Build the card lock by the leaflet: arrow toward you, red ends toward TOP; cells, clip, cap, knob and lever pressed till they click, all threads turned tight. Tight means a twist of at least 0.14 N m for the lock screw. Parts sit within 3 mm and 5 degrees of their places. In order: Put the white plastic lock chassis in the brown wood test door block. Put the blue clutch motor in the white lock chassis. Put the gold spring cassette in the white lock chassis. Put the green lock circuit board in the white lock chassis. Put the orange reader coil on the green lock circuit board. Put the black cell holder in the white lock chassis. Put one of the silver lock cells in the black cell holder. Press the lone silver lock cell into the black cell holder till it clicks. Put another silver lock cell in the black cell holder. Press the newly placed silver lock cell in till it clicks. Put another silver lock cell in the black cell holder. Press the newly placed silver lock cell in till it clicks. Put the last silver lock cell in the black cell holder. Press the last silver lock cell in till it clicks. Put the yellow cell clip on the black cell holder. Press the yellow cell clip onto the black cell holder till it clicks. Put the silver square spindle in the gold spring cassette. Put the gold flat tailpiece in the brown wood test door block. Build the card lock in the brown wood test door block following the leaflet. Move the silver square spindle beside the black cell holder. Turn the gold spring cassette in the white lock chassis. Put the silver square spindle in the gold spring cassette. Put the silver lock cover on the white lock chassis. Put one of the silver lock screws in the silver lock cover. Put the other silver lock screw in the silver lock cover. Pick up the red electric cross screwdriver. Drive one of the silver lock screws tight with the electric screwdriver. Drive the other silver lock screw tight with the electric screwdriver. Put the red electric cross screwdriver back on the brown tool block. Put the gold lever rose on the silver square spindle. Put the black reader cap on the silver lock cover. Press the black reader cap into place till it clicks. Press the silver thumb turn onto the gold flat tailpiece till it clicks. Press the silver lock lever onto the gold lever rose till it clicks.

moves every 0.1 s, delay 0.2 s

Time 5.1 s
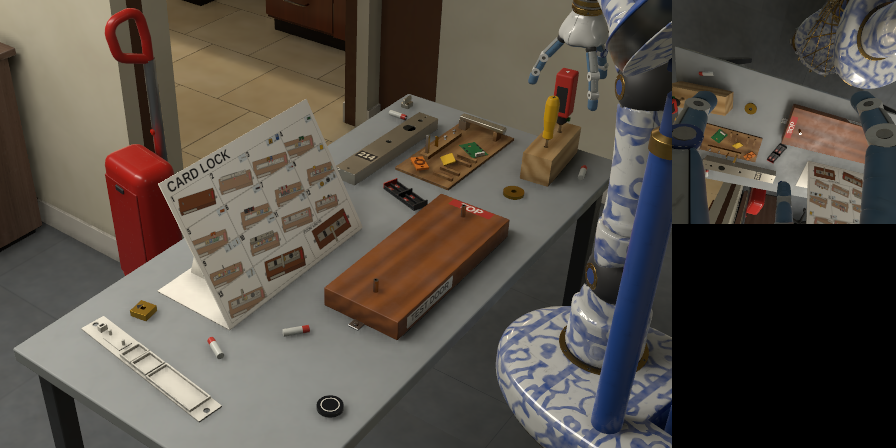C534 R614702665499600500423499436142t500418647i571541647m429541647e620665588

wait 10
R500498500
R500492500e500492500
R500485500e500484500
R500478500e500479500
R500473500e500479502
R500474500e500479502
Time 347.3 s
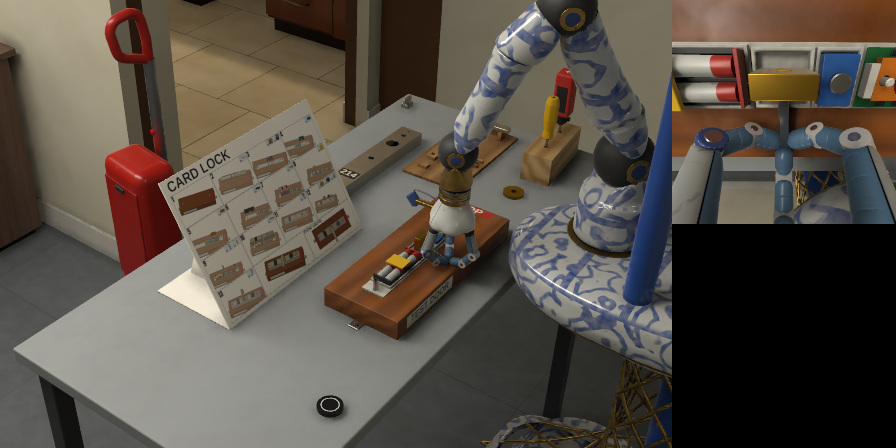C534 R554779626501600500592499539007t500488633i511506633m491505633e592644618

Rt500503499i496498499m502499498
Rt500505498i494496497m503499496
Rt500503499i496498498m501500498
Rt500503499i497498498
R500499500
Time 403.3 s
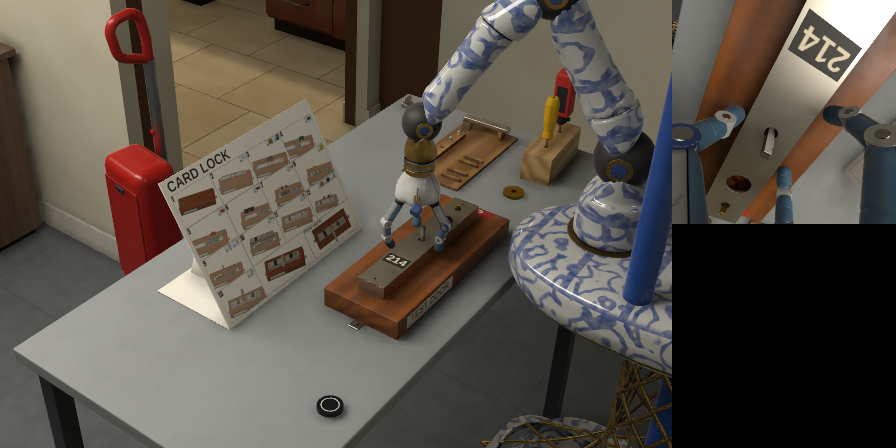C534 R538771636501600497420502560090t500447647i546527647m455526647e591646640

R501480500
R501480500
R500479501
R501480503
R504489514
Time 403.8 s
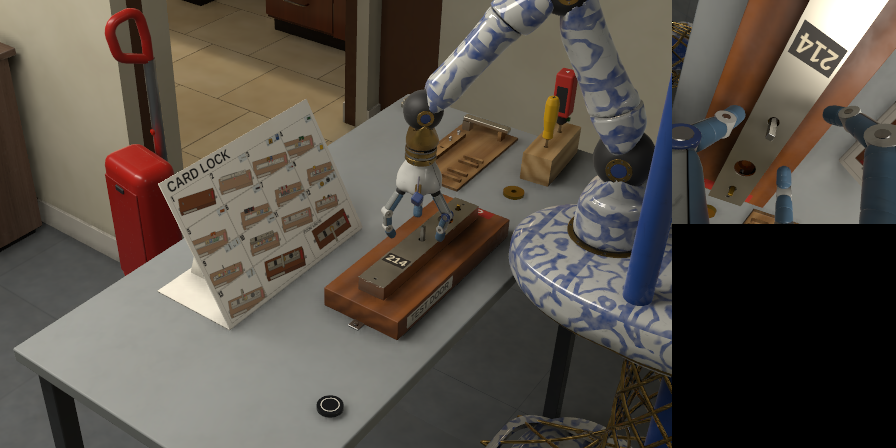C534 R538763636500600497420502560090t500447647i546527646m454526647e597642638

R507499529t500503500i498498500m502499500
R510506543t500508500i493496500m507496500
R512507550t500512496i489494496m510494496
R513507553t500512494i489494494m510494494
R514507554t500511490i490494489m510494489
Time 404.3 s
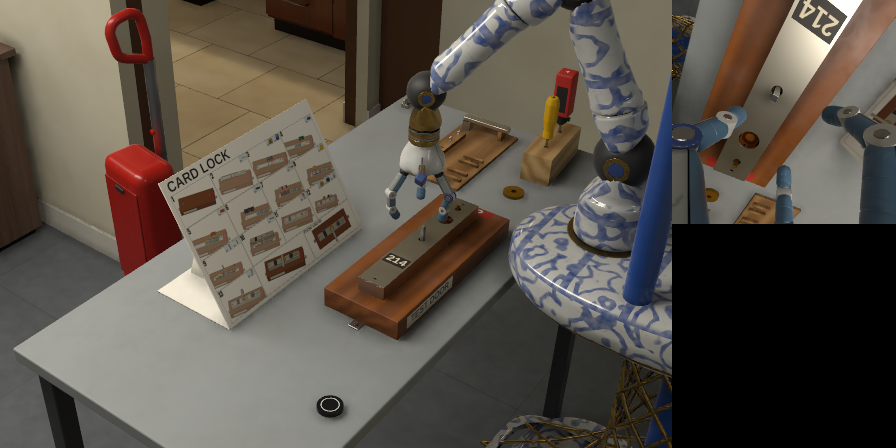C534 R541760650500600497420502560081t500452647i542524646m458524647e600642642

R514507555501500500500t500512489i490494489m511494489
R513507554t500511492i490494492m510495492
R513507554t500507496i491495496m509495496e502508525
R513507554502500500500i491495499m508495499e502510526
R514507555t500502500i490494500m510494500
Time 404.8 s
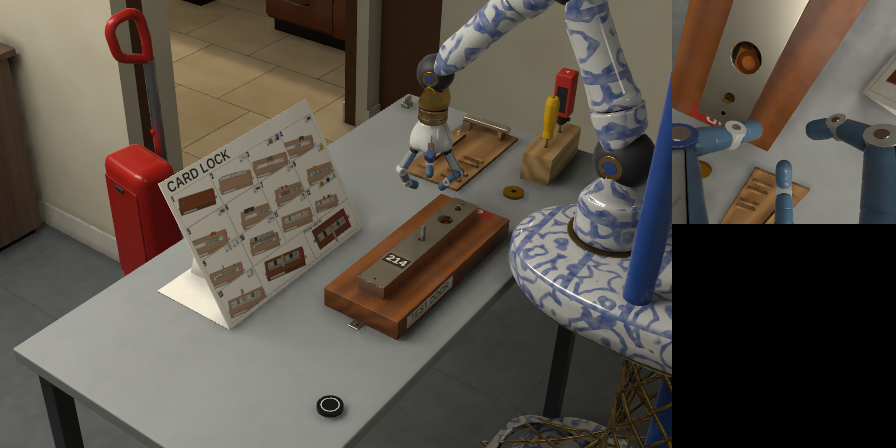C534 R549764680500600497420502560040t500472633i524514633m476514633e601645654

R513507554t500504500i496498500m504497500
R513507553501500500500t500506500i496497500m505497500
R513507554t500506500
R514506554i498499500
R513506554t500504500
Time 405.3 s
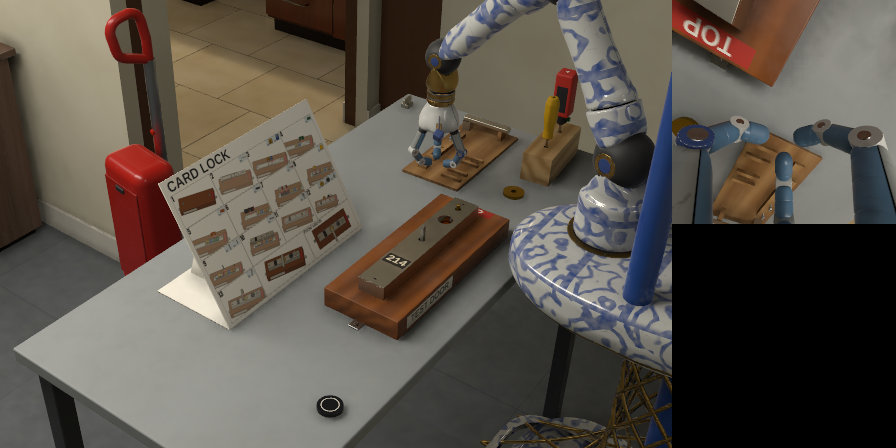C534 R556768706500600498420502560024t500477633i516509633m484509633e602652668

R513507554t500501499i498499499m502499499
R513507554502500500500t500503498i495497497m505498497
R514507553t500501500i499500500m501500500
R513507553t500503499i497498498m503498498
R512509551t500501501i502501502m497501502
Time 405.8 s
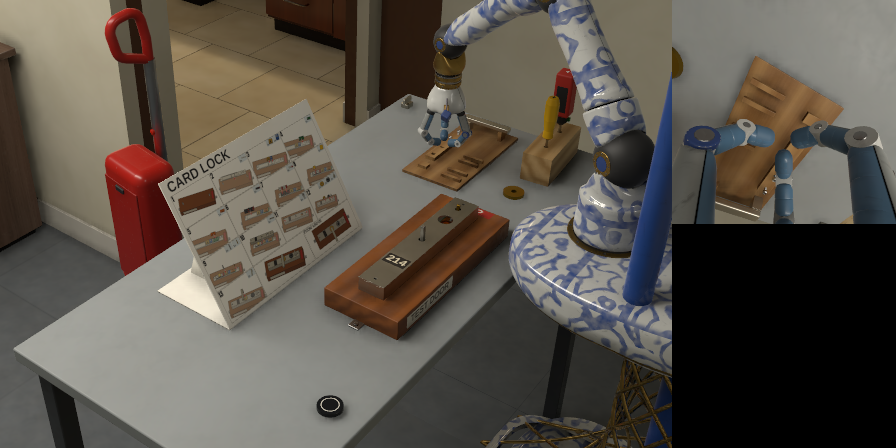C534 R563771734500600499420501560015t500482632i512507631m488507631e603663683

R511510547i502501501m497501501
R509511536
R506511524m499501500
R502507512
hold
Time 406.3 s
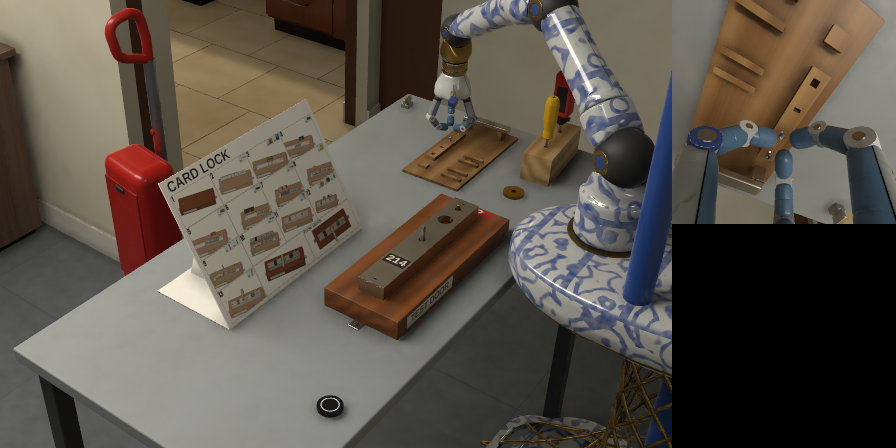C534 R569776757500600499420501560017t500483633i514508632m486508633e604678695

hold
hold
hold
R500507500
R500514500501499500500
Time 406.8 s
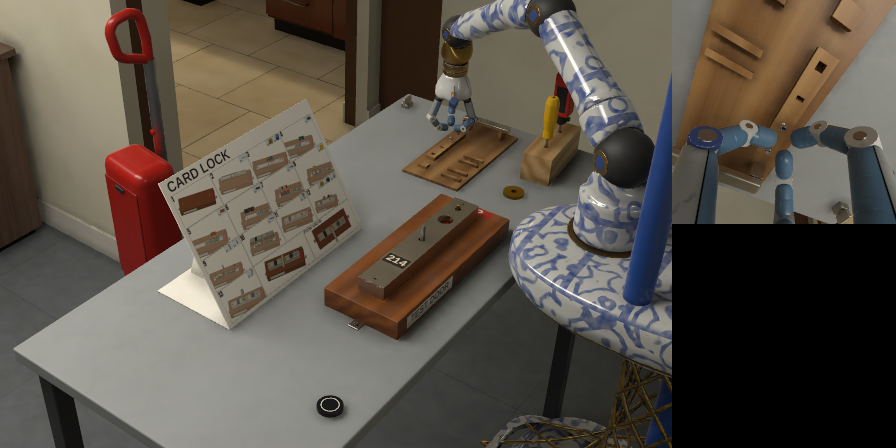C534 R569778759500600500420500560017t500483633i514508632m486508632e604678695

R500517500
R500514500
R500508499
hold
R500500500
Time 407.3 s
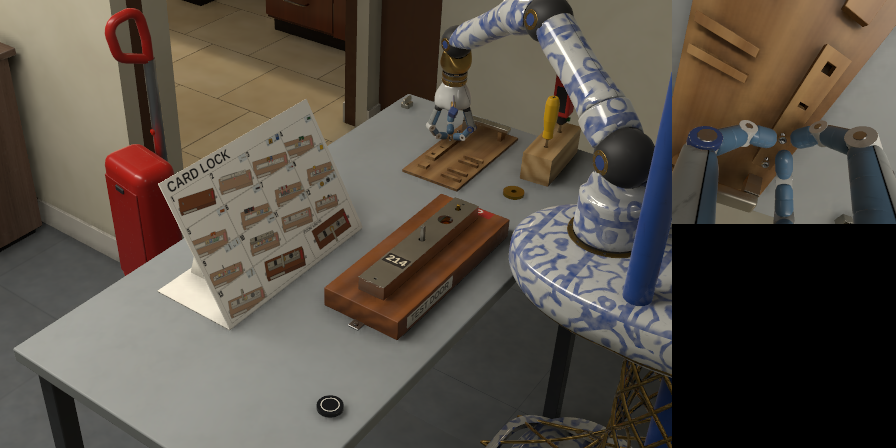C534 R569784759500600500419500559017t500483633i514508632m486508632e603681696

Rt500503500i498499500m502499500
Rt500505500i496498500m504498500
Rt500505500
Rt500505500i496498500m504498500
Rt500505500i496497500m504497500
Rt500505500i496497500m504497500
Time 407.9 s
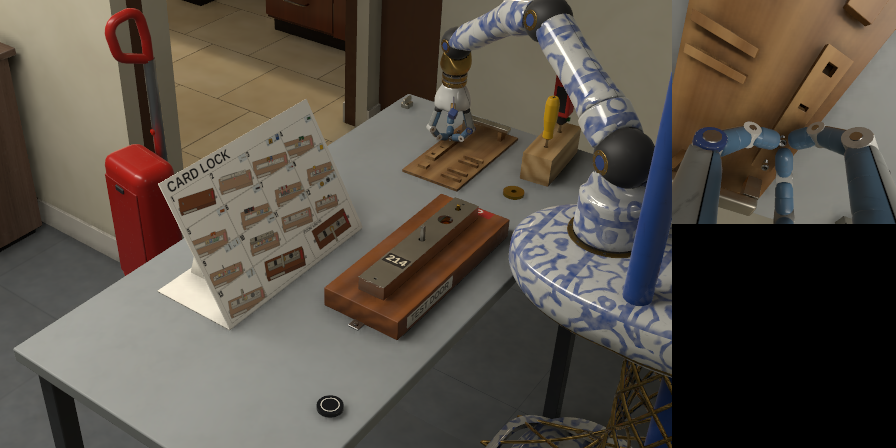C534 R569784759500600500419500559009t500488633i511506633m489506632e603681696

Rt500505500i496497500m504497500
Rt500502498i498499498m502499498
Rt500503496i495497495m504497495
hold
Rm504498497
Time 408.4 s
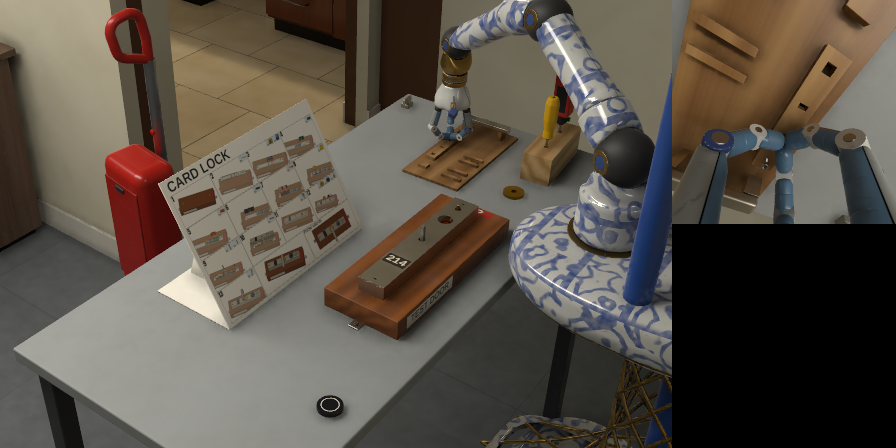C534 R569784759500600501419500559003t500491634i509505634m491505633e603681696

hold
hold
R500499500
R500497500
R500493500
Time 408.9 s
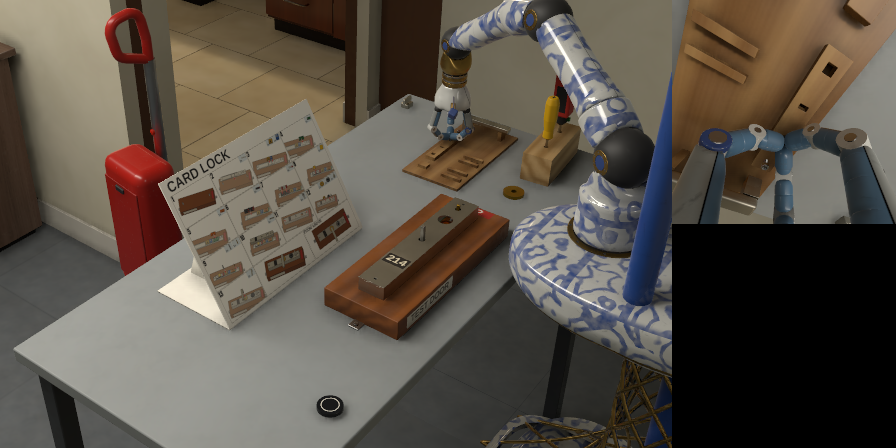C534 R569784759500600500419500559003t500491632i509505633m491505632e603681696

R500489500
R500486500
R500486500
R500491500
hold
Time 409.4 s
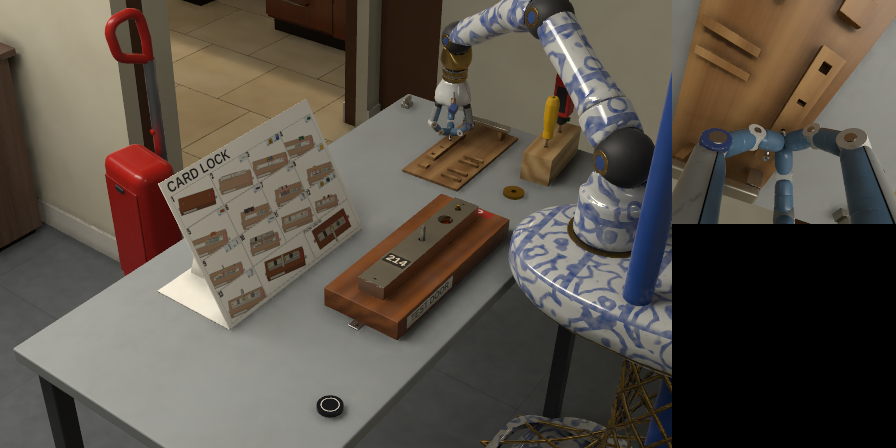C534 R569780759500600501419500559003t500491632i508505633m491505632e604678695

hold
R495498488
R490497475500500501500
R483495461
R480494454e497474480
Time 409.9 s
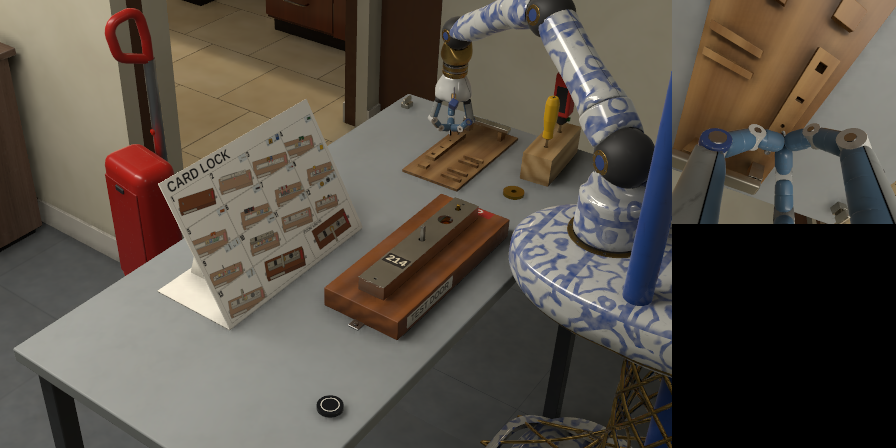C534 R568778756500600500419500559003t500491632i508505633m491505632e603675692

R478493449499500501500e495474477
R477494447e493476475
R477494446499500501500
R477494447500500501500
R478493447
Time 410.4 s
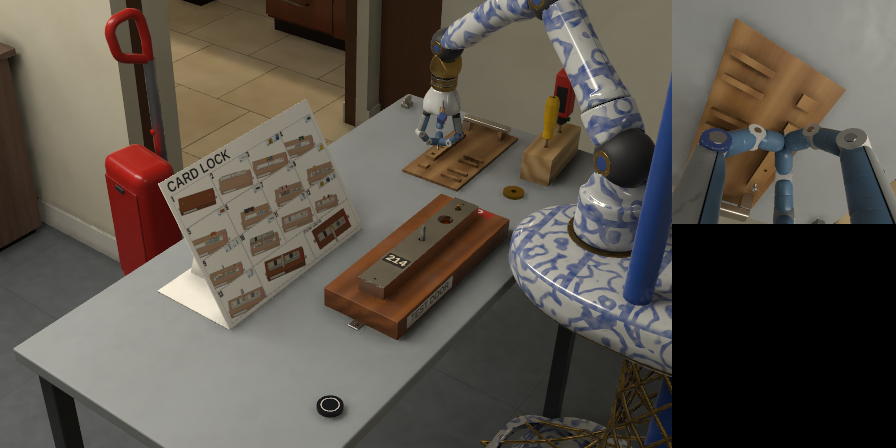C534 R557775731498600501420498559003t500491632i508505632m491505632e600662680

R478494447499500501500
R479494447
R479494447499500501500
R480493446
R481494445500500501500
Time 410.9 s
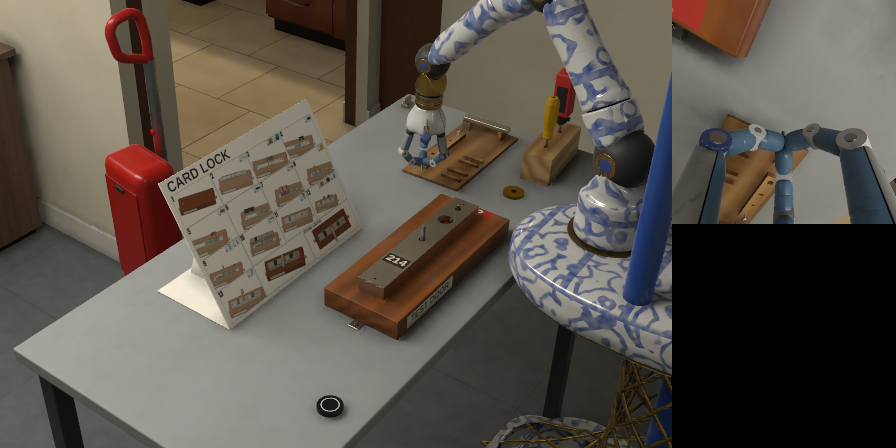C534 R545772704497600501420497560003t500491632i508505632m491505632e596653666

R481494445t500503499m505499497
R482494445499500501500
R483494445
R484494446499500501500
R484493446500500501500
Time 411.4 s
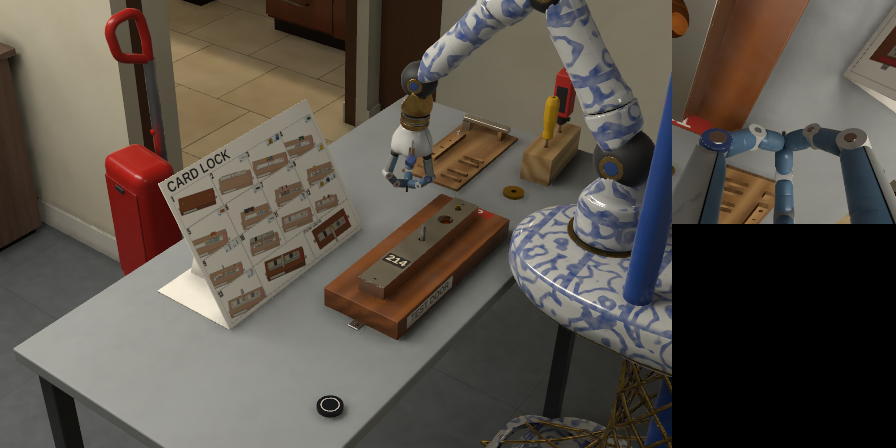C534 R535769675495600501420495560003t500491633i508505633m491505632e592648652

R485494445500500501500
R486494444
R487494444499500501500
R488494444499501502500
R488494444
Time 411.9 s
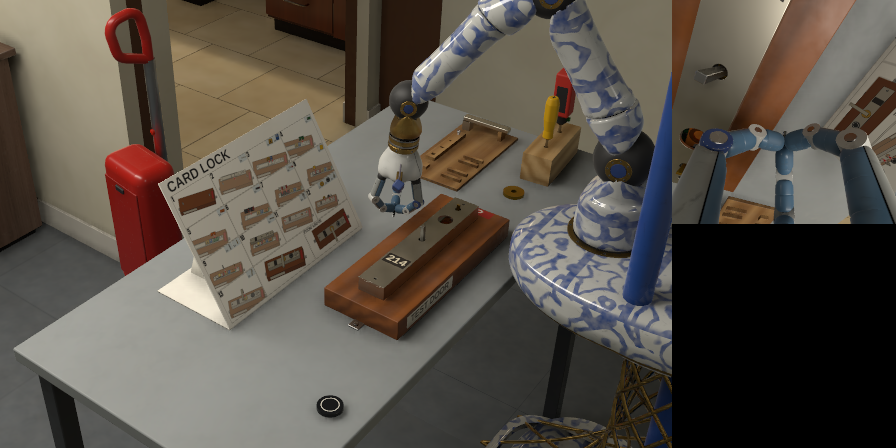C534 R527765644493600502420494560003t500491633i508505633m491505632e590646639

R487493443500500501500
R487494444
R489496446500500501500
R490498450
R492501460499500501500
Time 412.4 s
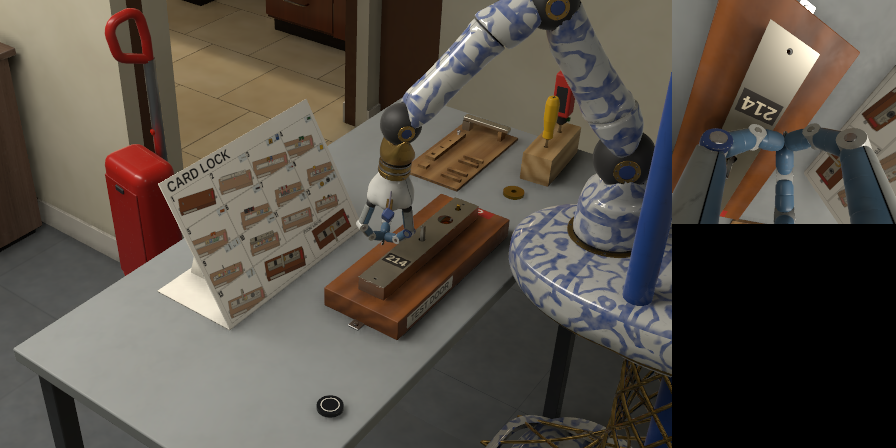C534 R520762615492600502421492561003t500491633i508505632m492506632e586647627

R493505473
R496504487
R499502495
hold
R501500501500500501500
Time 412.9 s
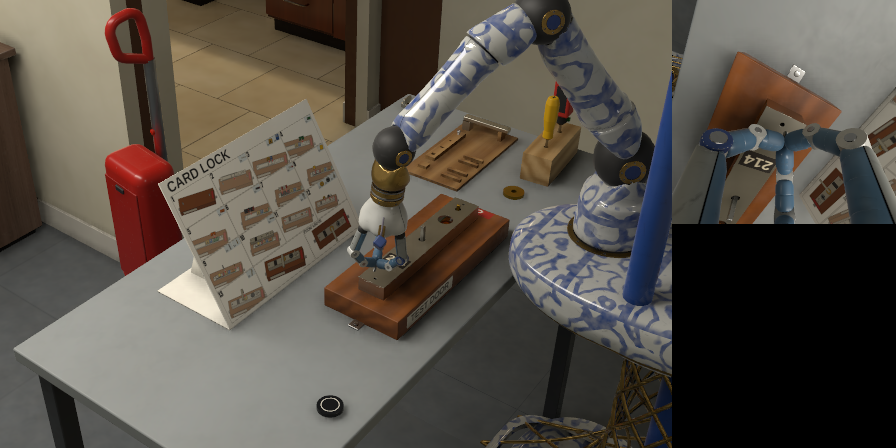C534 R517764602491600502421492561003t500491633i508505632m492506632e582649622

Rt500503497i495498497m504497497
hold
R500500500500500499500
R500503500500500494500
R500506500501499490500
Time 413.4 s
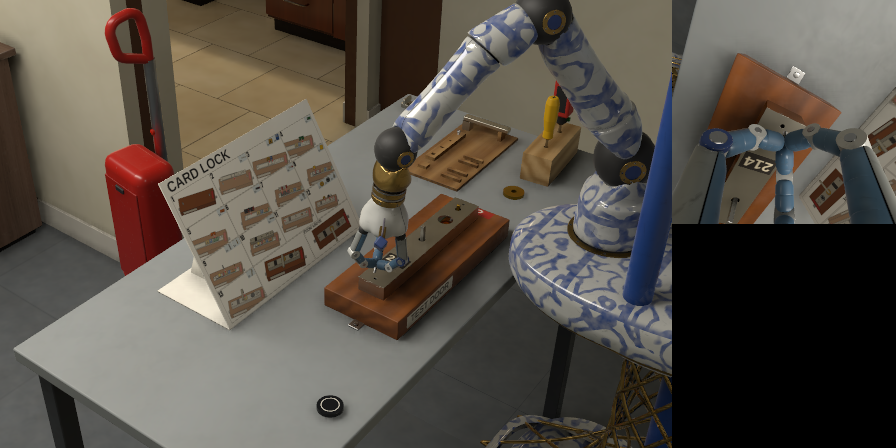C534 R517764602490600502421491561003t500491633i508505632m491505632e583649622

R500505500501499492500
R500502500
hold
hold
R500501501500500504500
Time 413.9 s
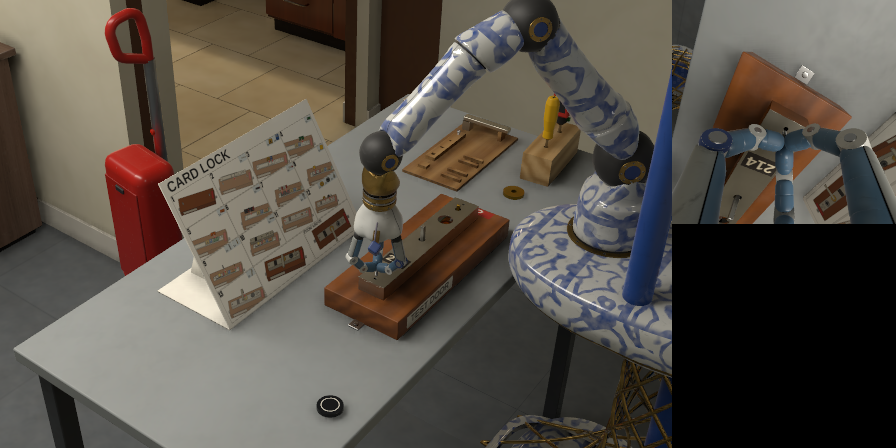C534 R517766602501600502420499560003t500491633i508505632m491505632e578653622

R501502501499500507500
R502502500499499509500
R502502500499499509500
R501503500499500506500
R500504501
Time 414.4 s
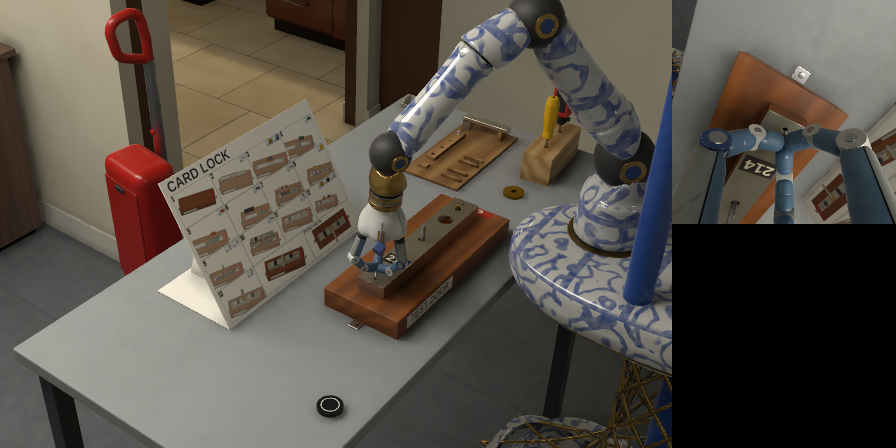C534 R517767602491600502420492560003t500491633i508505633m491505632e582650622

R500505500
R500505500
R500503500
hold
R500501500
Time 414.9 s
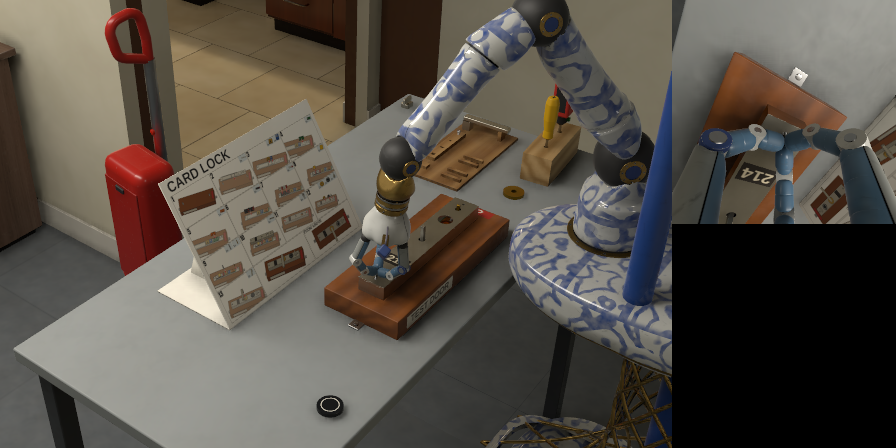C534 R518769603487599501421489560003t500491632i508505632m491505632e581650621

hold
hold
R500502500500499500500
R501504500500498500500t500502499i496499498m503498498
R501503500500498500500t500501499i499500499m501499499
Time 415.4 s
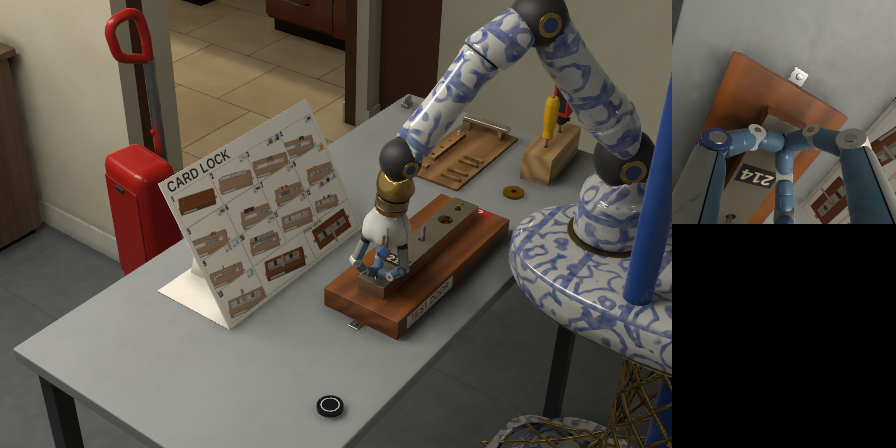C534 R517769603487599501421489560003t500491632i508505633m491505632e581650621

Rt500499500i501500500m499500500
R501500500t500497501i501500500m499501500
Rt500497501i502501500m498501500
Rt500497500i502501500m498502500
Rt500495500i504502500m496502500
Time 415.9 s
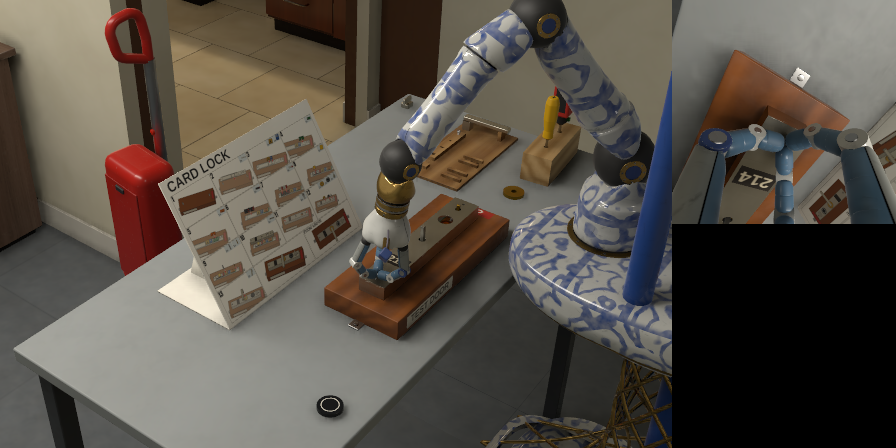C534 R518770603487599501419489558006t500490633i509506633m490506633e581651621

Rm497501500
hold
hold
hold
Ri500500499
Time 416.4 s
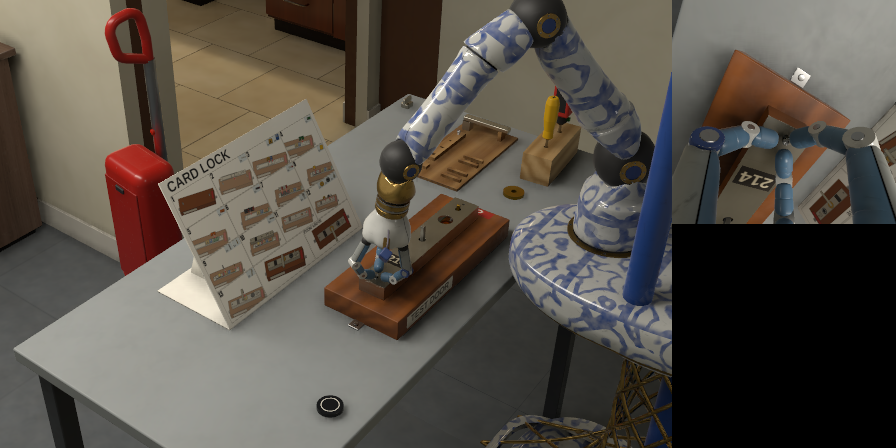C534 R518770603487599501419489558015t500485633i513508632m487508633e581651621

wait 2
R500495500
R500491503
R502493516
R504498531500499499500t500499500i501500500m499501500
R505500545500498499500e505497525
R506501553500498499500
R507501557500498499500
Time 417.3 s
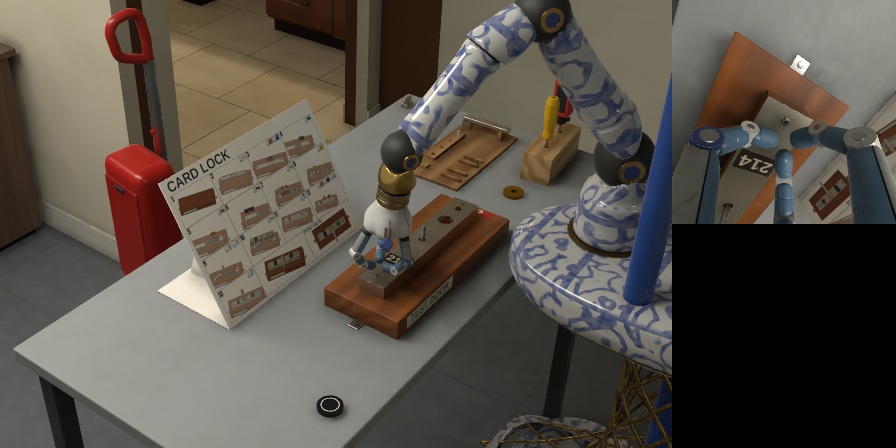C534 R519768611488599500419490557016t500484633i513508632m486508633e584649628

R507501557500497499500
R507501556501497498500
R508501557501497498500
R508501558501497499500
R509501557500497499500
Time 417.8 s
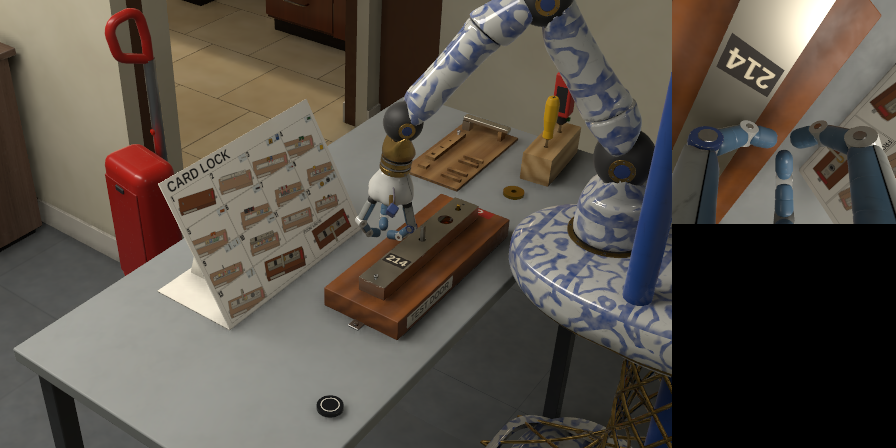C534 R523769643490599500415492553017t500484633i514508632m486508633e587648642

R511501556500497498500
R512501556501496498500
R513501556501496498500
R514501556501497499500
R515502555500497499500
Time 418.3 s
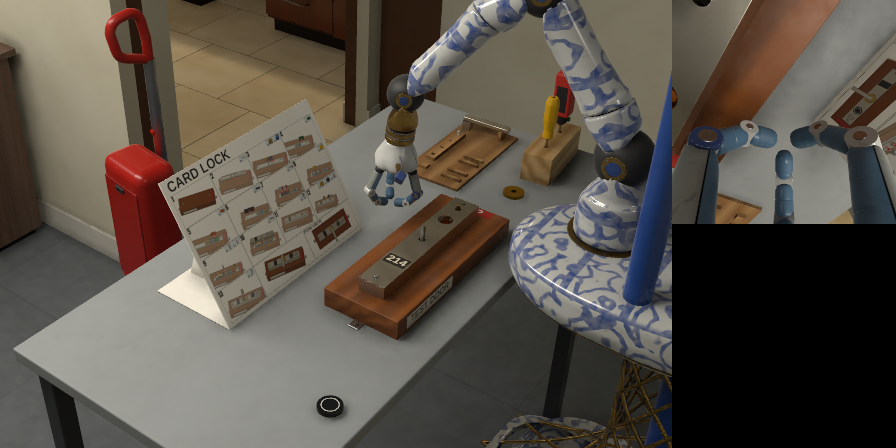C534 R528769670492600499412493548017t500484633i514508632m486508633e591651656

R517501555500496498500e510510528
R518501555501496498500e511510527
R519501554501496498500
R521501553501496498500
R523501552501497499500
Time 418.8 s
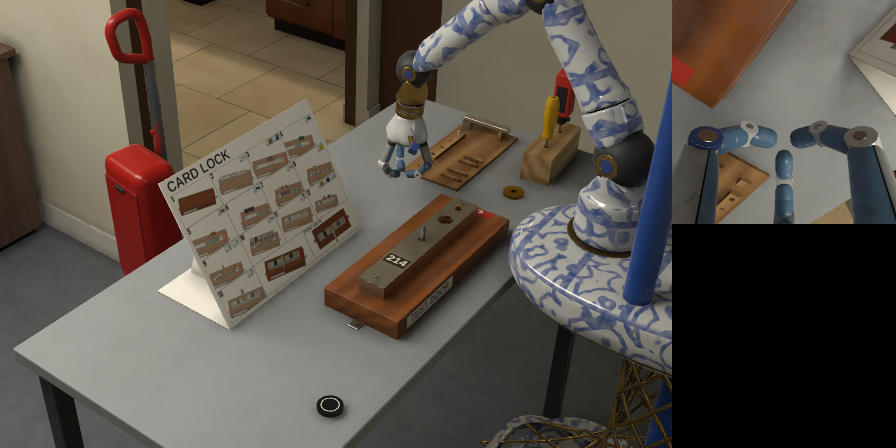C534 R537770698495600499409496542017t500484633i514508632m486508633e596656670

R525501552501497499500
R526501551501497499500
R527501551501497498500
R527501550501497498500
R528501550501497499500
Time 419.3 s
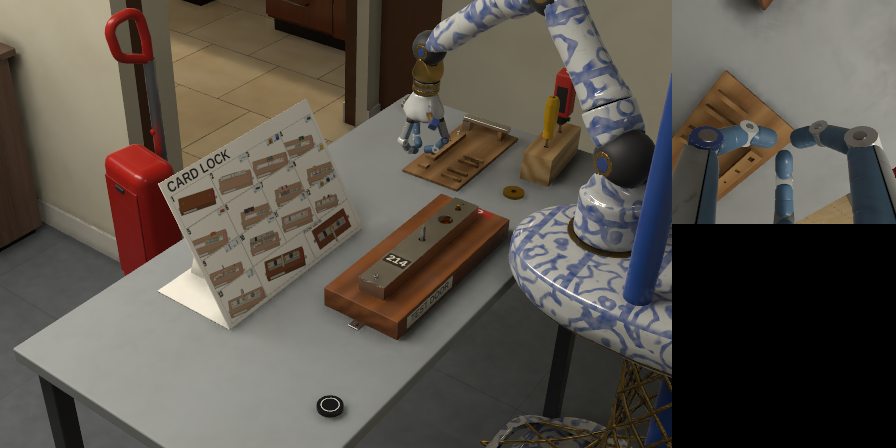C534 R551771728497600499406498535017t500484633i514508632m486508633e602662681

R529501549501497499500
R529501549501497499500
R528503549501497499500
R527506547
R525509542501499499500
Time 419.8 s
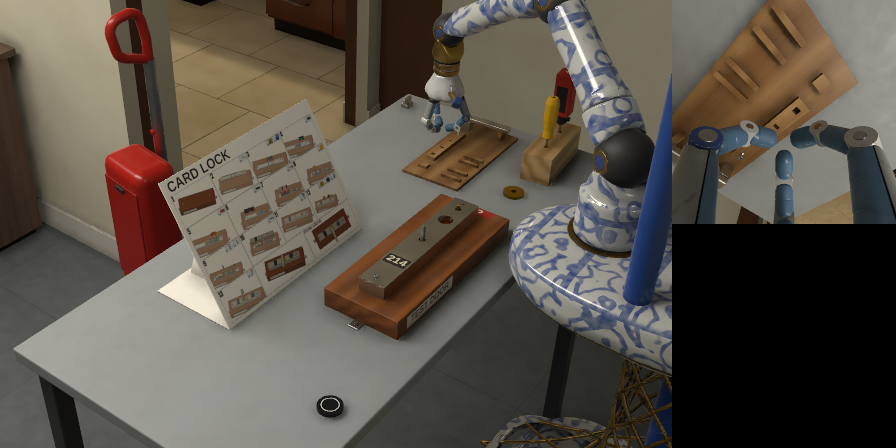C534 R565771751499600499405499530017t500484633i514508632m486508633e607673693

R518513531
R511516519
R505512508
hold
hold
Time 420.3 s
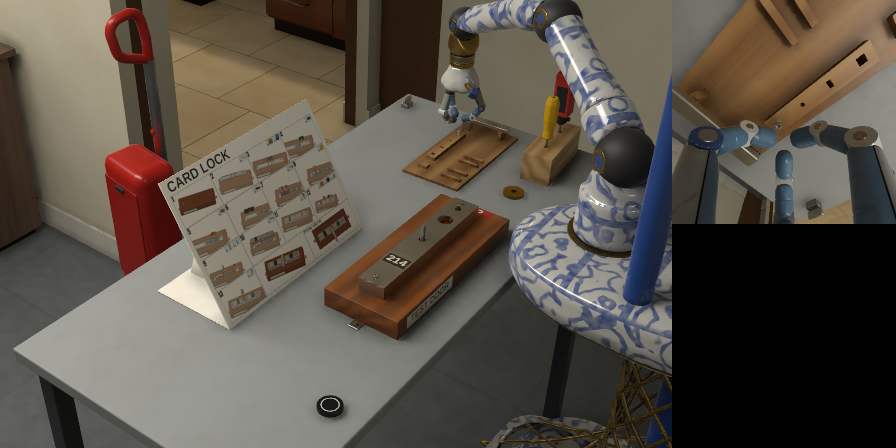C534 R574777767500600499404500529017t500484633i514508632m486508633e609685700

hold
hold
R501506499500499500500
R502513499
R502516499
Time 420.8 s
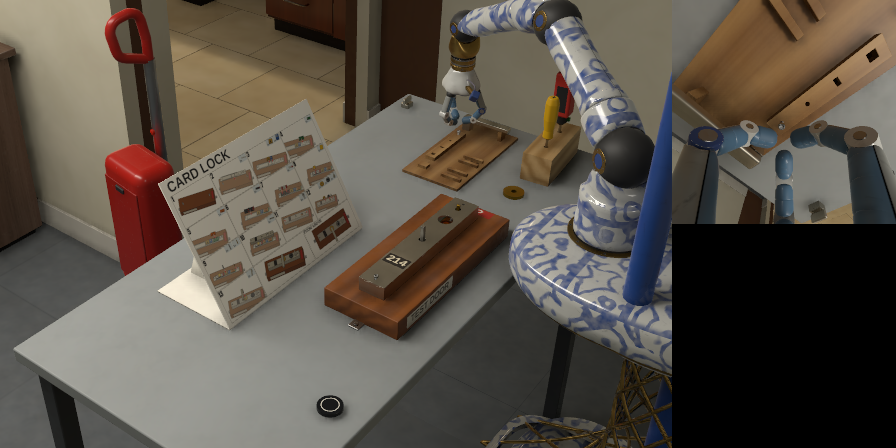C534 R575779767500600500404500528017t500484633i514508632m486508633e609685700

R501514499
R500508499
hold
hold
Rt500503500i498499500m503498500
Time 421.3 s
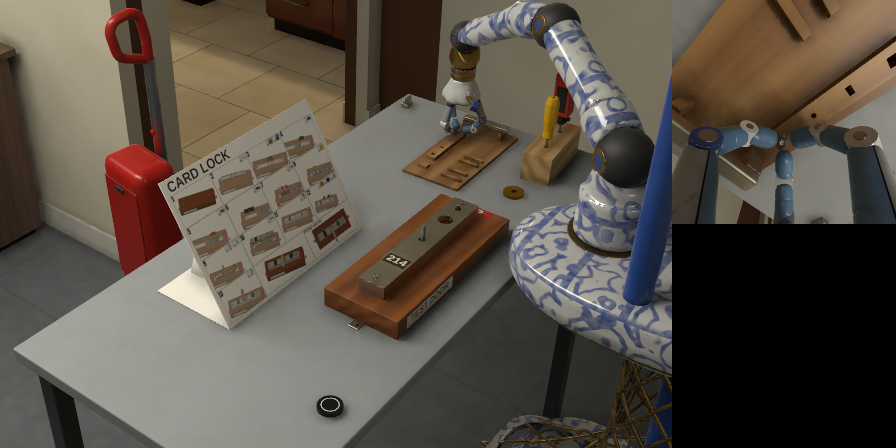C534 R575784767500600500404500528017t500484633i514508632m486508633e609687701

Rt500505500i496498500m504497500
R500500500t500505500m504497500
Rt500505500i496498500m505497500
Rt500505500i496498500m505498500
Rt500505500i496498500m505498500
Rt500499500i496498500m500500499
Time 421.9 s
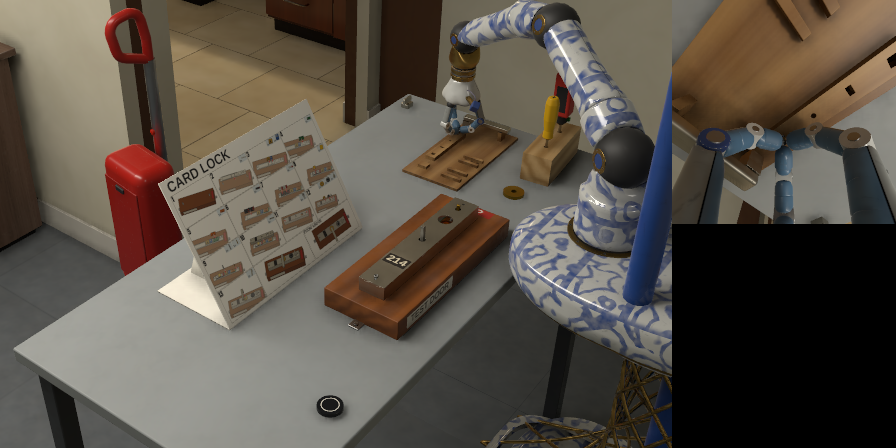C534 R575784767500600500404500528004t500491633i509505633m491505633e609687701

Rt500501499i499499499m502498498
Rt500503497i496497496m505497496
Ri497498497m505498497
hold
hold
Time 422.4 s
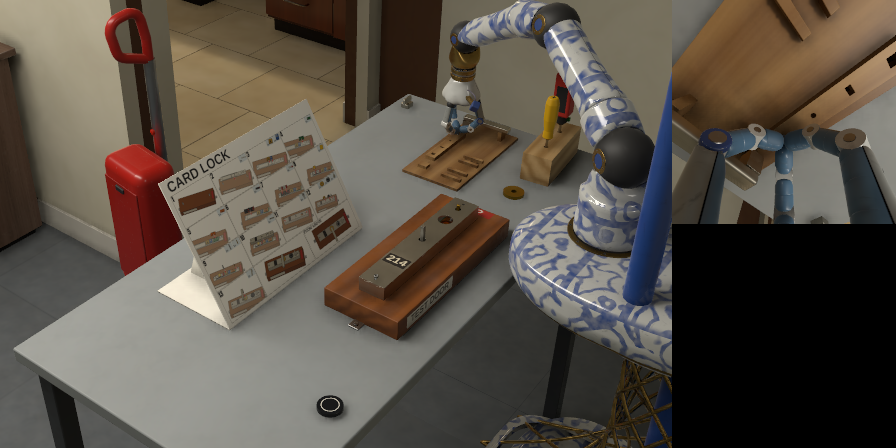C534 R575784767500600500404500528003t500491633i508505633m491505633e609687701

Rm504497497
R500499500
R500498500i497498497
R500493500
R500488500m505497497
R500485500
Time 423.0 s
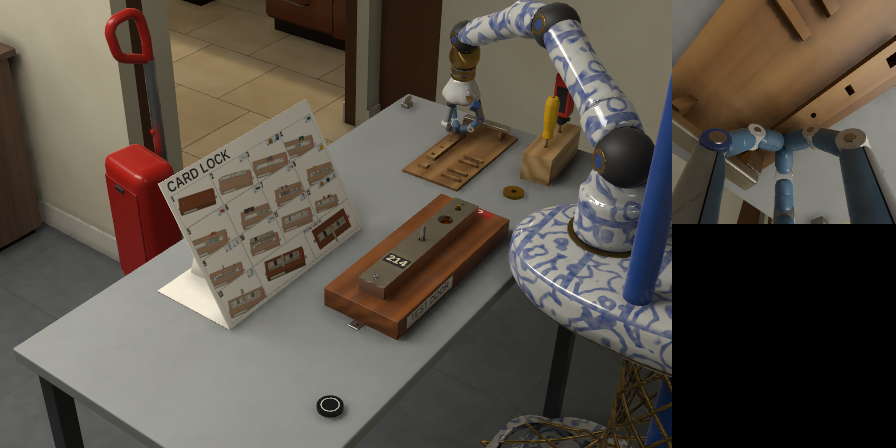C534 R575784767500600500404500528003t500491633i508505633m491505633e609686701

R500487500i496498497
R500492500
hold
R500499500i496497497
hold
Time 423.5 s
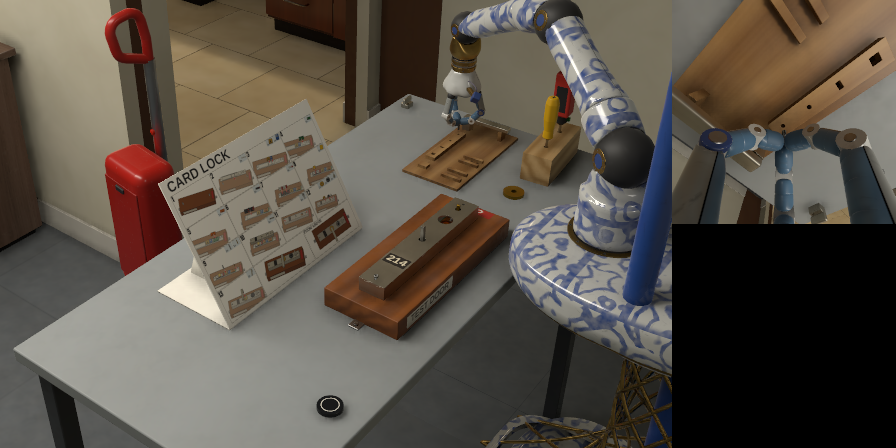C534 R575778767500600500404500528003t500491633i508505633m492505633e609684700

R500499498
R499498488500501500500
R498496476499503500500e506479490
R497493462499505500500
R496492453499507500500
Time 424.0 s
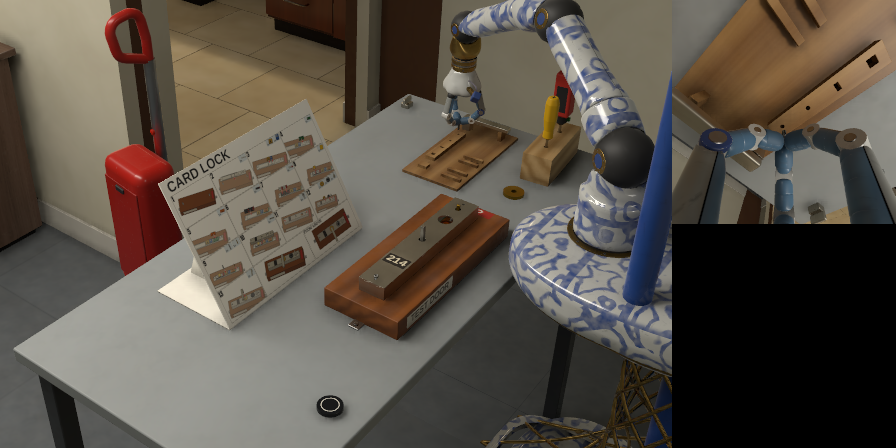C534 R575778764500600500404500529003t500491633i508505633m492505633e610679698

R495491446499508500500t500504497i496497496
R495491445499510500500
R496491445498511500500
R495491444498512500500t500504498
R495491445498512500500
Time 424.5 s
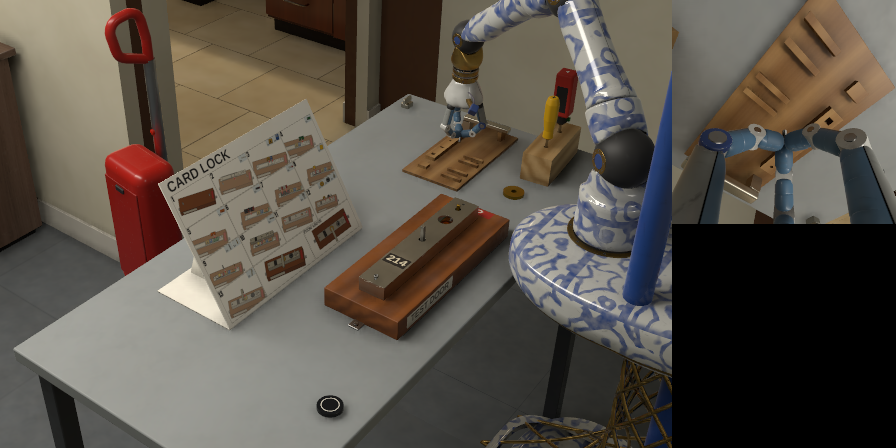C534 R572773738500600500409500542003t500491633i508505632m492505633e611661684

R495491445498512500500
R495491445498512499500
R495491445498512499500
R495491444498512500500
R495491444498512500500
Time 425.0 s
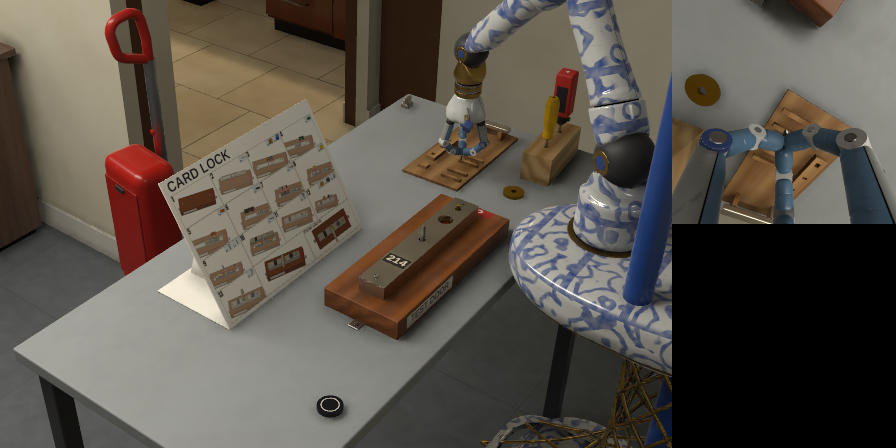C534 R570769710500600498421501561003t500491633i508505632m492505633e610648666

R495491445498511500500
R494491445498510500500
R495493447498509500500
R495495452498507500500
R496500461499505500500
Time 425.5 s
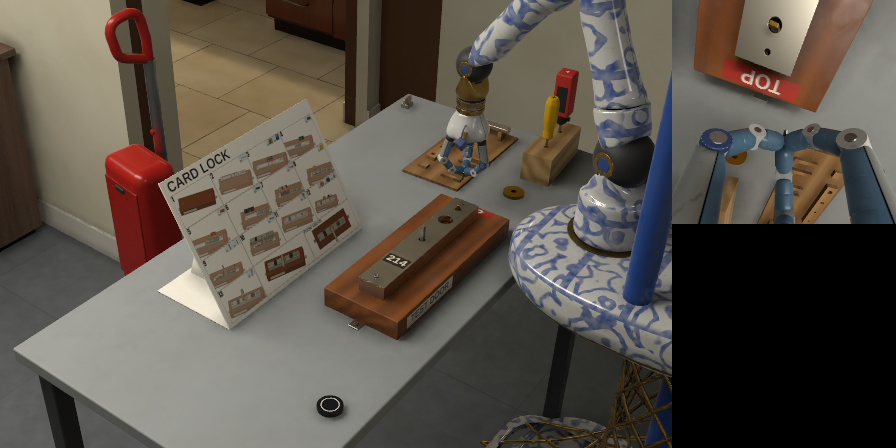C534 R567764681499600497434502575003t500491633i508505632m492505633e611640649

R497504473
R498504486
Ri497498498m504498497
R500500499499500500500
hold
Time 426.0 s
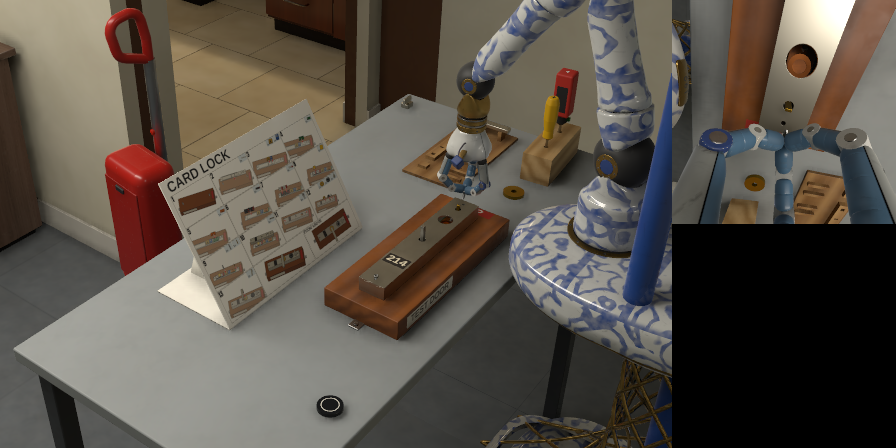C534 R566765667499600497439502579003t500491633i508505632m492505633e612639644

hold
R500500499501500496500
R499501498503500492500
R498502498504500490500
R498502498504500490500
